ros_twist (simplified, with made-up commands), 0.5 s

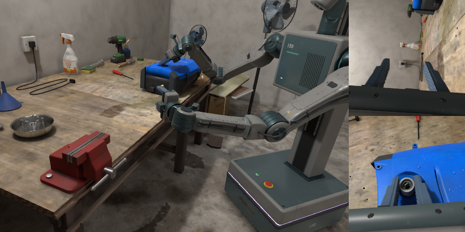R 577 -591 760, 43 -63 -65, -83 -56 -1, 25. L 770 -96 742, 8 -100 4, 2 -4 -100, 60. Camera 1095 790 1087, -37 -83 -41, -92 38 8

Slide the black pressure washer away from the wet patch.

right_twist: {linear: {x: -0.002, y: -0.001, z: -0.002}, angular: {x: 0.00, y: 0.00, z: -0.01}}
right_gripper: {position: 0.060}
left_twist: {linear: {x: 0.000, y: 0.000, z: 0.000}, angular: {x: 0.00, y: 0.00, z: 0.00}}
left_gripper: {position: 0.060}
